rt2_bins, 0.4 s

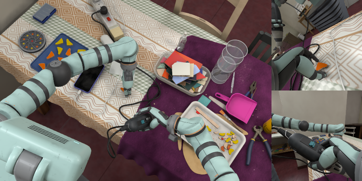R 450 -32 160, -66 48 -58, 47 86 18, 25, tips 11 16 104, 17 57 107, 2 50 105. L 579 123 11, -1 0 -100, 68 73 0, 23, tips 12 -14 105, 13 -62 105, 5 -37 62. Base. Camera 126 -202 1155, 38 23 -90, 63 -77 7

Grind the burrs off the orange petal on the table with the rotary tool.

0 128 128 128 128 128 128 224 128 128 128 128 128 128 128 128 128 128 128 136 128 128 128 194 128 126 128 128 128 128 128 128 128 128 128 128
